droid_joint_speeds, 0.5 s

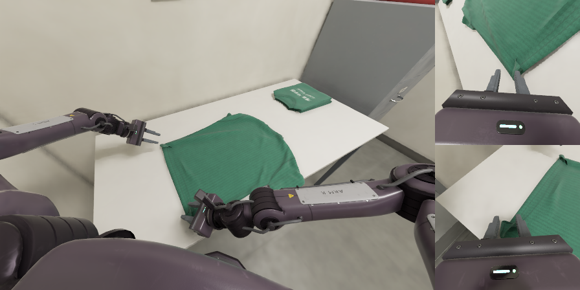R joints 81 19 -114 124 -16 -27 -97, 262 174 84, 5 76 -64, 100 -7 0, 36. L joints 105 83 -130 79 -28 37 -174, 531 479 79, 50 -50 -70, -84 -8 -54, 30. Torso joints 705. Base. Head 18 48. Camera 129 28 614, 63 21 -75, 31 -95 0

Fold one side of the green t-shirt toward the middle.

[0.20, 0.03, 0.29, 0.26, -0.62, -0.33, 0.98, 0.59, 0.78, -0.02, -0.46, 0.16, -0.53, -0.19, 0.02, 0.54, 0.001, 0.000, 0.000, 0.000, 0.00, 0.00]
